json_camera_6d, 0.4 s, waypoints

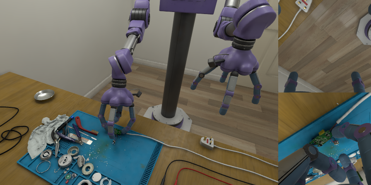R -97 153 684, -8 98 18, -12 17 -98, 6, tips 0 35 122, 32 0 179, 0 60 179, -32 0 179. L 323 1 621, -2 81 58, -92 -24 30, 195, tips 0 110 179, 110 0 179, 0 -110 179, -110 0 179. Camera 1297, 2 -81 -59
{"right": {"position": [-0.097, 0.153, 0.684], "rotation": [0.989, 0.105, -0.106, -0.123, 0.168, -0.978], "gripper": 0.006, "thumb": [0.000, 0.035, 0.122], "index": [0.032, 0.000, 0.179], "middle": [0.000, 0.060, 0.179], "ring": [-0.032, 0.000, 0.179]}, "left": {"position": [0.323, 0.001, 0.621], "rotation": [-0.383, 0.534, -0.754, -0.923, -0.240, 0.300], "gripper": 0.195, "thumb": [0.000, 0.110, 0.179], "index": [0.110, 0.000, 0.179], "middle": [0.000, -0.110, 0.179], "ring": [-0.110, 0.000, 0.179]}}

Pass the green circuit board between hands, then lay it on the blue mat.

{"right": {"position": [-0.097, 0.155, 0.686], "rotation": [0.989, 0.105, -0.106, -0.122, 0.167, -0.978], "gripper": 0.006, "thumb": [0.000, 0.034, 0.122], "index": [0.033, 0.000, 0.179], "middle": [0.000, 0.060, 0.179], "ring": [-0.028, 0.000, 0.179]}, "left": {"position": [0.323, 0.001, 0.621], "rotation": [-0.384, 0.534, -0.754, -0.923, -0.240, 0.300], "gripper": 0.195, "thumb": [0.000, 0.110, 0.179], "index": [0.110, 0.000, 0.179], "middle": [0.000, -0.110, 0.179], "ring": [-0.110, 0.000, 0.179]}}
